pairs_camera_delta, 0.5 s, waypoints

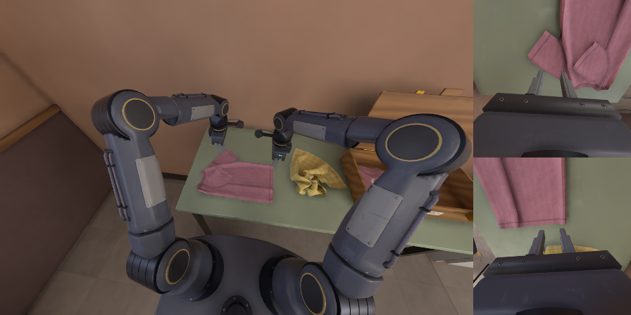R 167 15 697, 0 62 78, 15 -77 61, 30. L -72 -48 747, 0 62 78, -14 77 -62, 34. Base. Camera 651, 0 -62 -79

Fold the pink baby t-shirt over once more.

R: position x=+0 y=+22 z=+59 rotation rx=+0.2 ry=+0.0 rz=+0.0 | L: position x=+25 y=+7 z=+69 rotation rx=+0.4 ry=+0.0 rz=+0.1 grip=-3 | base forward=+0 left=+0 turn_left=+0.0
